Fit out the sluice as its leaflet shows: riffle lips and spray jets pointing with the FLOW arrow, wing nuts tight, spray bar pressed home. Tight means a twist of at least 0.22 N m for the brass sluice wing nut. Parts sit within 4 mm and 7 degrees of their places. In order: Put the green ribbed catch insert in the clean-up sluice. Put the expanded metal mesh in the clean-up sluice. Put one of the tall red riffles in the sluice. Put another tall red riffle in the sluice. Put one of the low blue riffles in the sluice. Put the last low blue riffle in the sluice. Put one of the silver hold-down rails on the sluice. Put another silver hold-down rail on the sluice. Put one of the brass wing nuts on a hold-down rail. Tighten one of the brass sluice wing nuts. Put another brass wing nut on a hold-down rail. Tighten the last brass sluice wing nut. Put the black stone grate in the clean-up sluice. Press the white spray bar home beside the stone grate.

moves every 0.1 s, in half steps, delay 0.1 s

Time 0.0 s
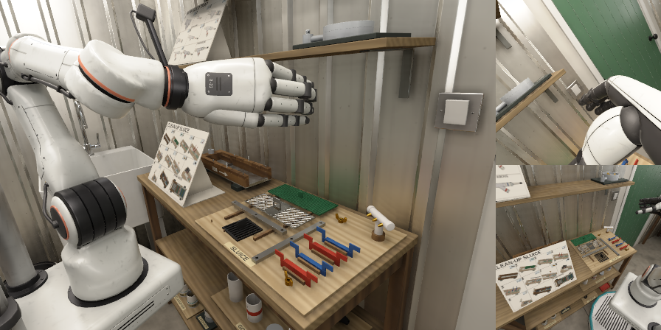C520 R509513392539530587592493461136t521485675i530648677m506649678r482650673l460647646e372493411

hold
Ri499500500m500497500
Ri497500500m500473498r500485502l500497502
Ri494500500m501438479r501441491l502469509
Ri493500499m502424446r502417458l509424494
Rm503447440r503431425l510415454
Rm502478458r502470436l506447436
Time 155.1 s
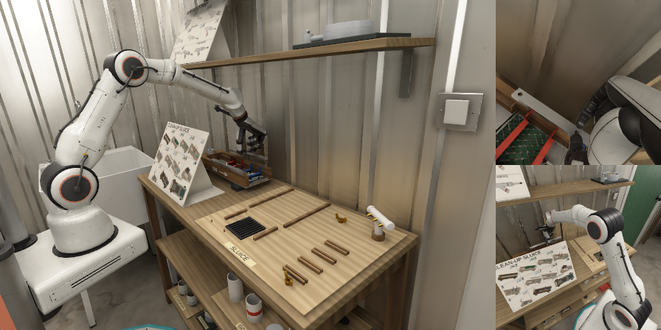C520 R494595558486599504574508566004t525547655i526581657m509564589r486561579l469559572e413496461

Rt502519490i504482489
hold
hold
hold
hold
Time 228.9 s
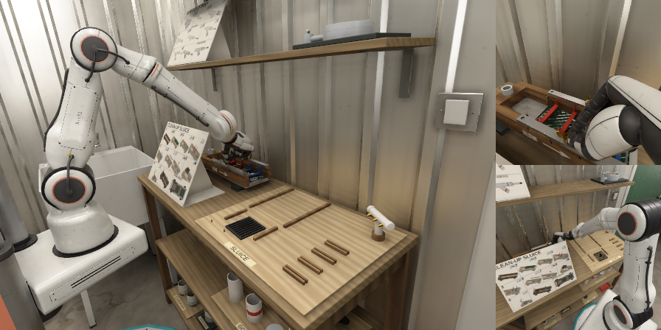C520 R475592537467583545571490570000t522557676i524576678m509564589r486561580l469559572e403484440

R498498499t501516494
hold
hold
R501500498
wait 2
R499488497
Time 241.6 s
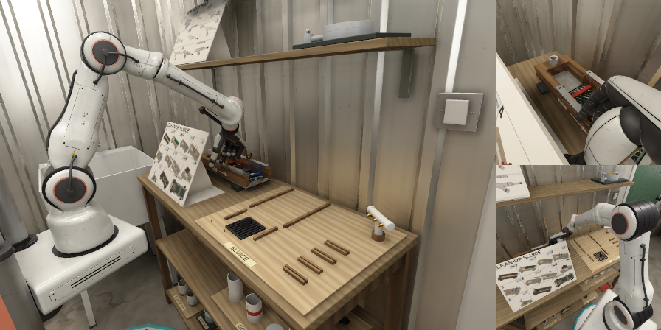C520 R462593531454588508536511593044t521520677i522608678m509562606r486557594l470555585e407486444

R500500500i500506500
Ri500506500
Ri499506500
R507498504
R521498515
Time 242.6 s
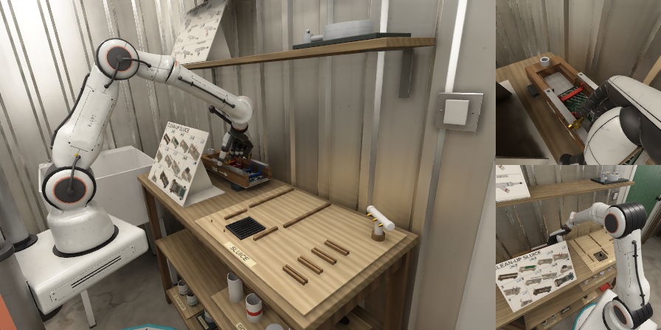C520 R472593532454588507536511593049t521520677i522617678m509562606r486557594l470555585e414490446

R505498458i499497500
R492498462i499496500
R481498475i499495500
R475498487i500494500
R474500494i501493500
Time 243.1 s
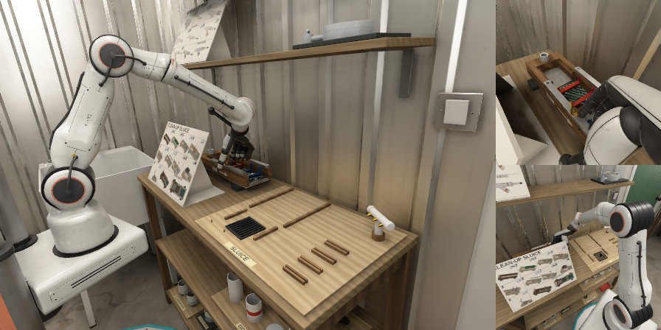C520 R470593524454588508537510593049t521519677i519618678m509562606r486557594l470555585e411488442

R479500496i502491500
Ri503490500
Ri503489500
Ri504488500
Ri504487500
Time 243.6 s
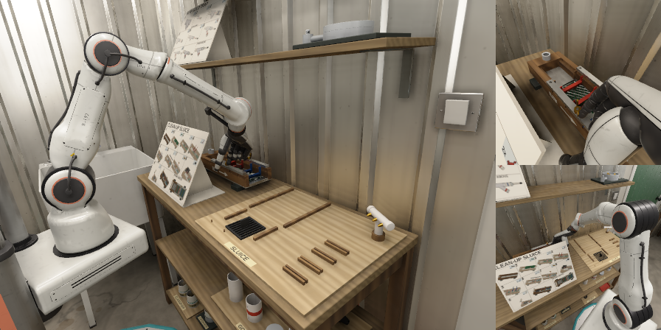C520 R469593524454589509537510592049t521519677i519618678m509562606r486557594l470555585e409487442

Ri504486500
Ri504486499
R489500499i504485499
R485500499i504484499
R479500501i504484499
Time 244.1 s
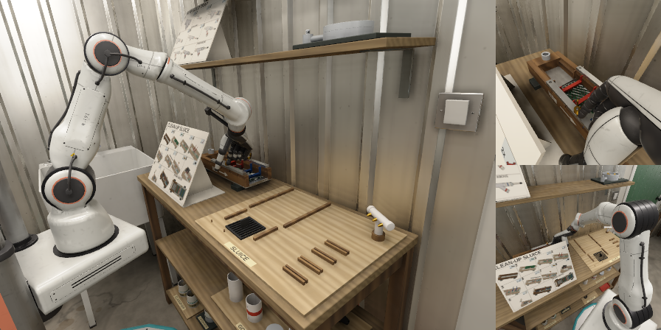C520 R469593524455589509538510592049t521519677i520617678m509562606r486557594l470555585e409487442

R476500504i504483499
R475500505
R476500504i505482499
Ri506482499
Ri507481499
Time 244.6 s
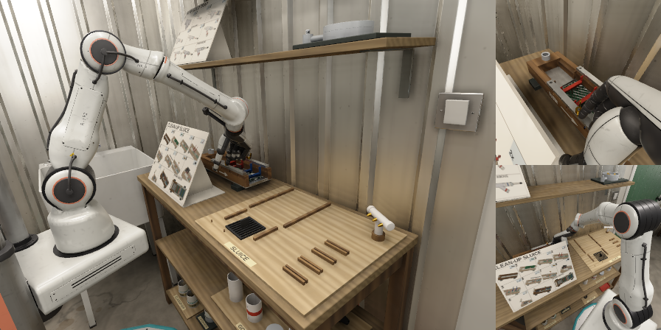C520 R468593524456589509539510591048t521519677i519616678m509562606r486557594l470555585e407486441

Ri507480499
hold
R478500504i507480498
R475500505
Ri507482498
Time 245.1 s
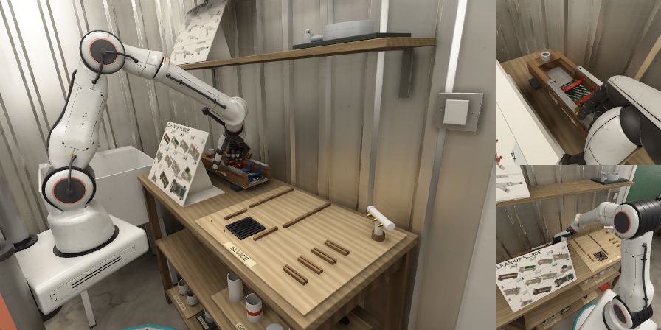C520 R467593525456589509539510591046t521519677i520611678m509562606r486557594l470555585e407486441

R479500505
Ri505490499
Ri500505501
R500500500i496514502
Ri497515502
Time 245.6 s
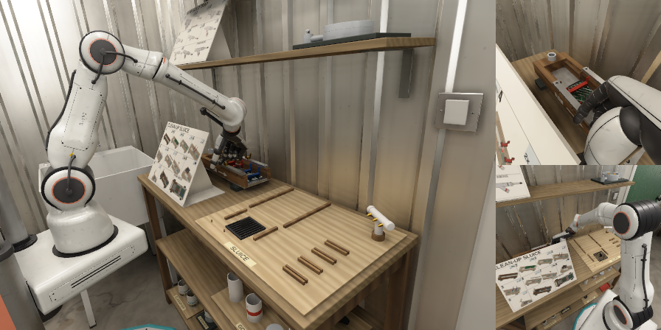C520 R464593525454588508536511593039t521520677i526598677m509562606r486557594l470555585e407486442

Ri495518502
Ri496519501
Ri495521501
Ri494522500
Ri494524500
Ri494526499
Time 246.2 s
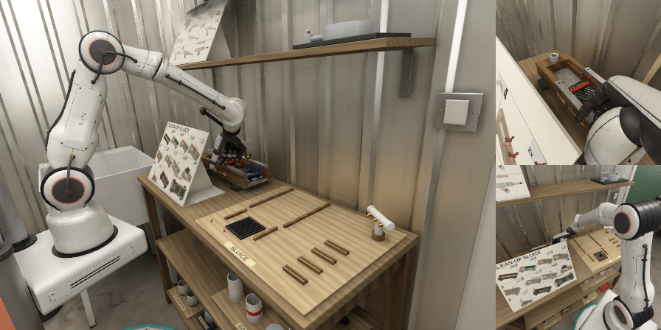C520 R463592525453588508535510593041t521520677i523603678m509562606r486557594l470555585e407486442

Ri494528499
Ri494529498
Ri493531498
Ri493532498
Ri493533498
Ri493535497
Ri493536497
Ri493537497
Ri493538496
Ri493539496
Ri493540495
Ri493541495
hold
Ri493541495
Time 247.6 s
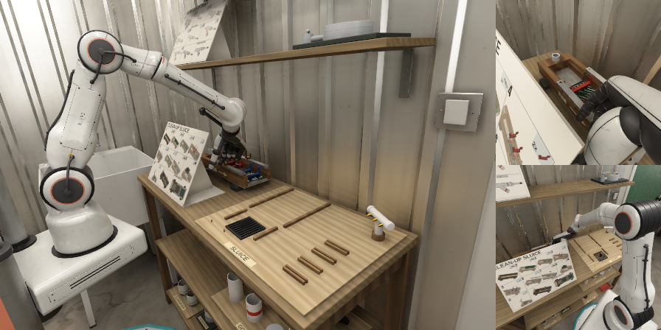C520 R462592524453588508534510594044t521519677i522608678m509562606r486557594l470555585e407486441

hold
Ri493541494
Ri493541494
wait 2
R510496512i493542495
R508486511i493542494
R514474512i494541494
R526466511499504497500
R538476499i499506499
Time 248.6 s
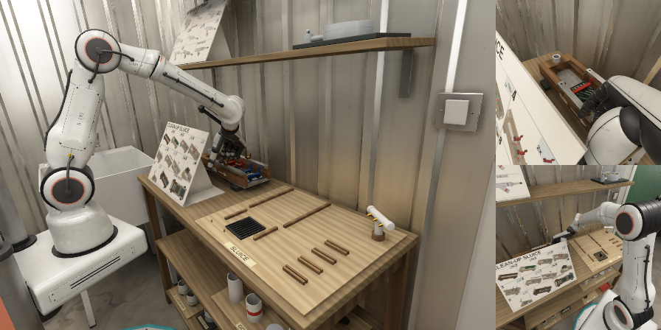C520 R464588525454588508535510593061t521519677i517641675m509562606r486557594l470555585e406485441

R543484490i502489502
R535492488i505471505
R518498491i504475503
R504500496i503484501
R499498497
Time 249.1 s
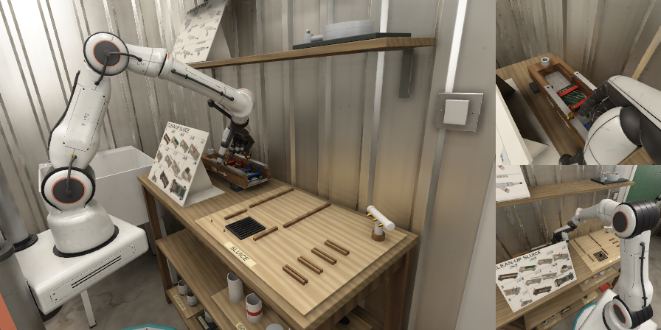C520 R472586523454588508536511593049t521519677i521617678m509562606r486557594l470555585e410487441

hold
hold
R499494488496506498500i500497500
R499488475495512497500t500506500i500492500
R499484462492520494500t500510500i500488500
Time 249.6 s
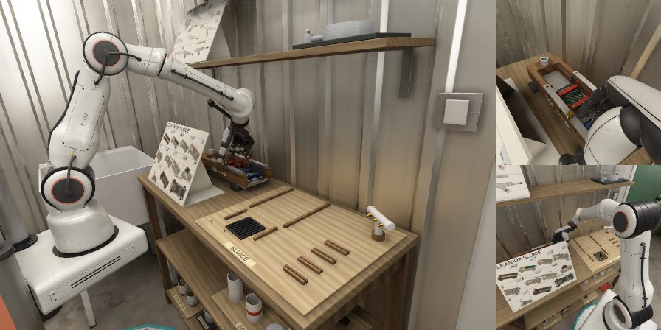C520 R472585522455589508539512591046t521520677i522612678m509562606r486557594l470555585e407485439

R498488454488526492500t500511500i500489500
R497490447487530491500t500504500i500495500
R498490441487532491500t500503500i500497500
R501490440485534490500t500500499
R502490443485534490500t500506499i500492499m500500498r500501498l501500498
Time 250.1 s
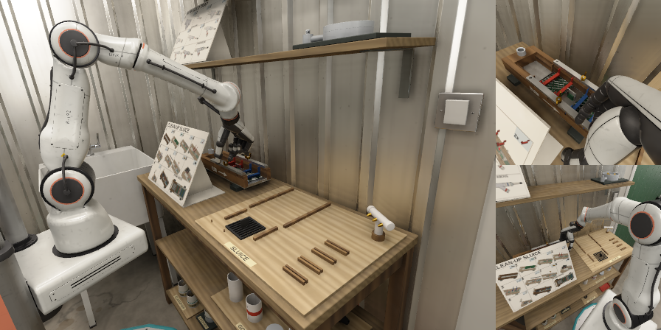C520 R473583508464593510563517576029t521530677i522600678m509562606r486557594l470555585e391479431

R504492448484534492500t500501500i499499500m500500499r500501500l501500500
R504494453486532493500t500507500i500494499m500500498r500500498l500500499
R505496458486530493500t500500501i500503500m500500501r500500501l500500501
R505496460486528493500i500503500
R506496465487528494500
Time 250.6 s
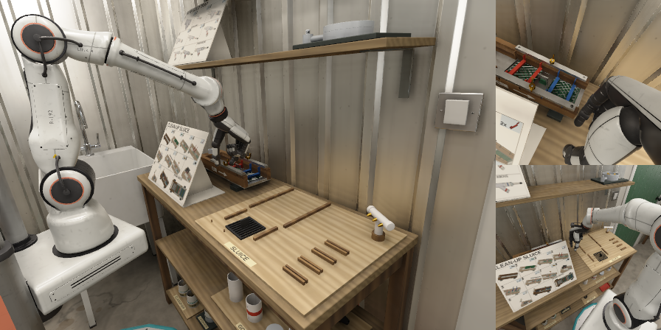C520 R475581495473596509585519550023t521535677i522597678m509561605r486557593l470555584e379478425

R506498465488526492500t500499500
R507498468488526492500
R507498468489528495500
R506498470489528495500
R507500468489528495500
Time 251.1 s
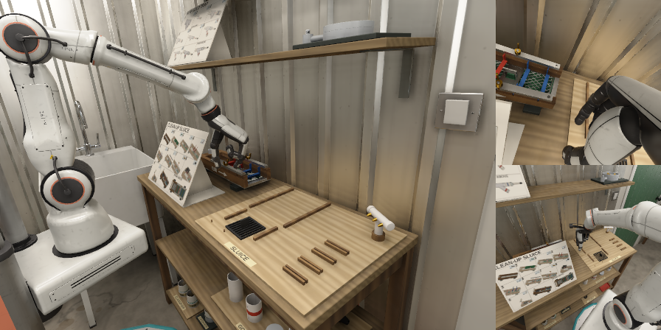C520 R478581486481598508596517524026t521534677i522599678m509562605r486557594l470555585e373477422

R509498469489528495500
R510498467489530495500
R511500465487532494500
R512502463487534494500
R513504462487536494500
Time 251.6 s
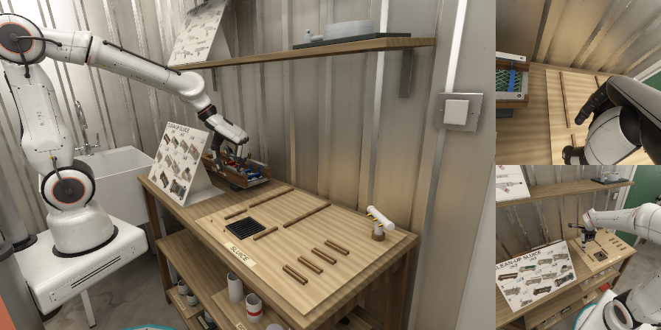C520 R481581476488599504599513494026t521534677i522599678m509562605r486557594l470555585e372478421

R511506461489536495500
R510508458489536495500
R509510455489538495500
R509514455489538495500
R509516455489538495500
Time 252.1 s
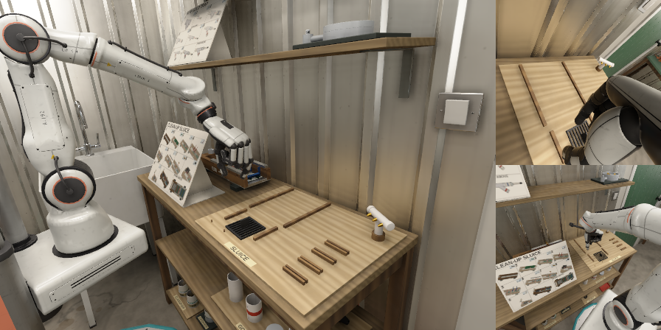C520 R484583465493600500591506459026t521533677i522599678m509562605r486557594l470555585e375477423

R508522453489538495500
R509526451489538495500
R506532447489538495500
R506534447491538496500
R505536449491536496500
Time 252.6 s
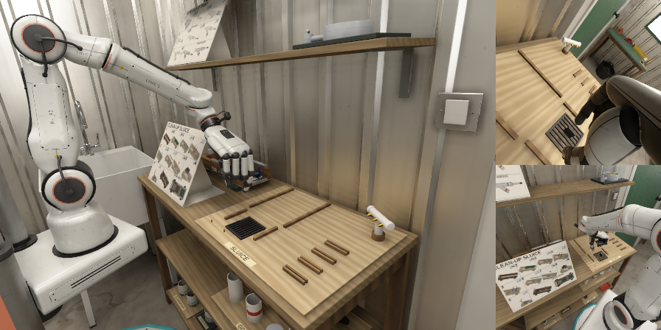C520 R487590451498600495571498430026t521533677i522599678m509562605r486557594l470555585e383478428

R505536451493532496500
R503532459495528497500
R503530468494522499500
R502522483496512500500
R499516493
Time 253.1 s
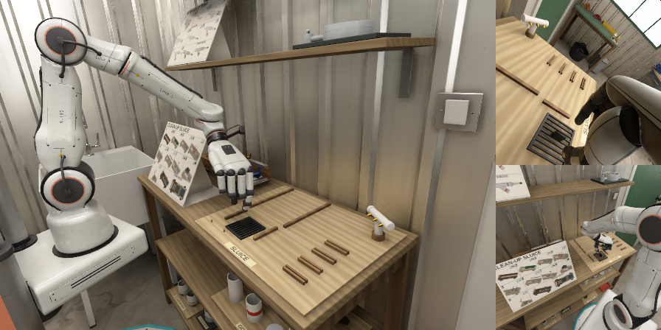C520 R488599440498600491551493414026t521533677i522599678m509562605r486557594l470555585e392480432

R499510497
R498502499498500499500
hold
hold
R503516499
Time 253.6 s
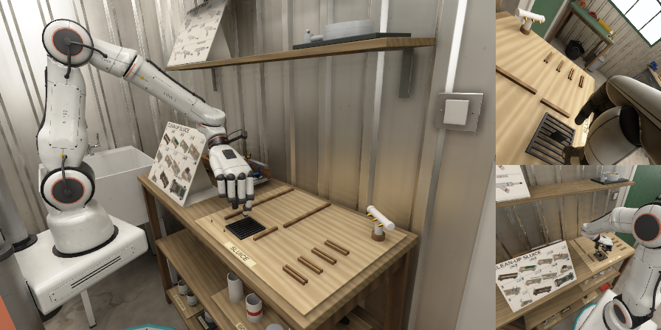C520 R488601440498600490550492413026t521533677i522599678m509562605r486557594l470555585e393480432

R507532499501500498500
R508538497
R508534497
R505528498
R503518499
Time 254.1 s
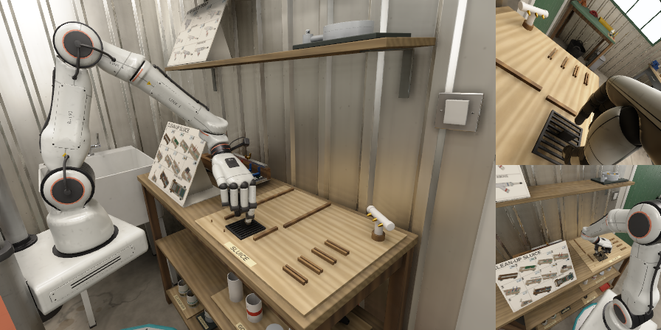C520 R490610439498600491549493413026t521533677i522599678m509562605r486557594l470555585e399482435

R500510500
hold
R498500499
hold
hold
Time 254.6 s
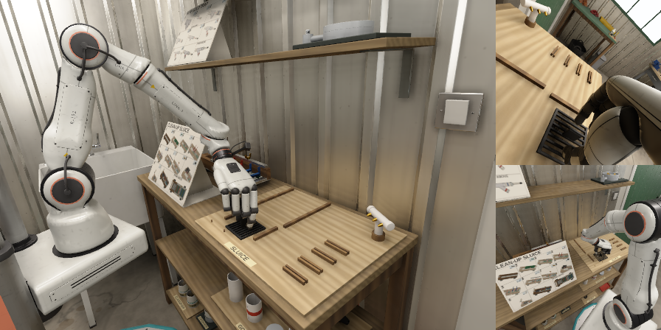C520 R490611439499600491550492413026t521533677i522599678m509562605r486557594l470555585e400482436

hold
Rt500506500i499496500
hold
Rt500506500i500496500
Rt500505500i500495500
Rt500505500i500495500
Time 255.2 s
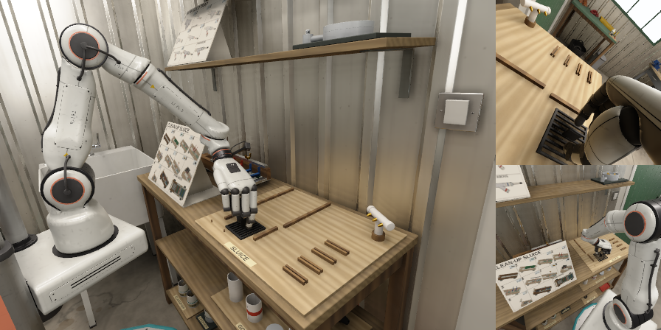C520 R490611439499600491550492413016t522541677i522595678m509561605r486557594l470555585e400482436

Rt500505500i500495500
Rt500505500i500495500
Rt499505500i500495500
Rt499505500i500495500
Rt500505500i501494500
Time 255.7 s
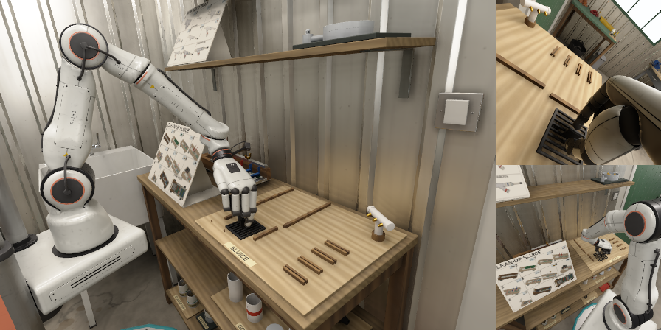C520 R490611439499600491550492413004t521549677i522587678m509561605r486557594l470555585e400482436

Rt501505500i501494500
Rt500505500i500494500
Rt500505500i500494500
Rt500505500i501494500
Rt500500499i501494500
